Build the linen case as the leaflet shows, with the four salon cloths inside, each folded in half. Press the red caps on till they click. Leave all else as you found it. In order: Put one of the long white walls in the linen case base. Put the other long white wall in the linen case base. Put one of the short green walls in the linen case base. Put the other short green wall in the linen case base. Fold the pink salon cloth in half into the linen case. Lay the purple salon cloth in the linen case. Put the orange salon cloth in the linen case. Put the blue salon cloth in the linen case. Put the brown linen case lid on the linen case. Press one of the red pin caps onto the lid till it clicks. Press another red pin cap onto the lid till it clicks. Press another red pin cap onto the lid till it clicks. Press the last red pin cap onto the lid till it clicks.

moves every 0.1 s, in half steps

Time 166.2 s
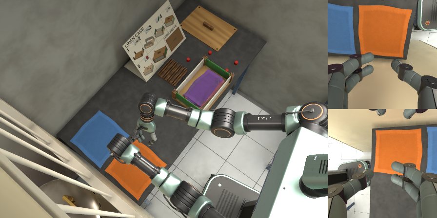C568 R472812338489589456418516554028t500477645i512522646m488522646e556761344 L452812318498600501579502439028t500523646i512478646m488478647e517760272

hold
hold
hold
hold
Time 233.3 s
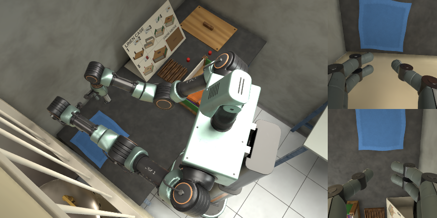C568 R418808390492599493421498561028t500476645i512522646m488522647e497773378 L391808355499600501579501439029t500524645i512478647m488478647e459752312

B502505500
B505513500
L501498494 B507520500
B506516500
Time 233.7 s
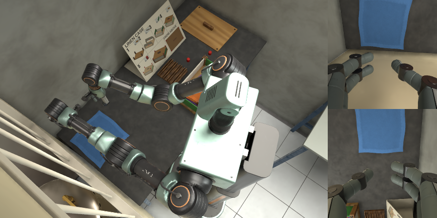C568 R416808388492599492421498561028t500476645i512522646m488522647e494773374 L389808353499600501579501439029t500524645i512478647m488478647e456752308

hold
hold
hold
hold
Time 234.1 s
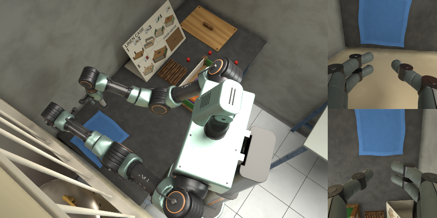C568 R414808385492599493421498561028t500476645i512522646m488522647e493773373 L387808350499600501579501439029t500524645i512478647m488478647e455753306

hold
hold
hold
hold
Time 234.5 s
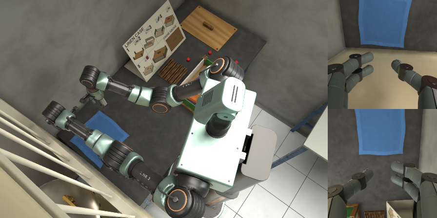C568 R413808385492599493421498561028t500476645i512522646m488522647e493773373 L387808350499600501579501439029t500524645i512478647m488478647e455752307

hold
hold
hold
R504502500 L505502498
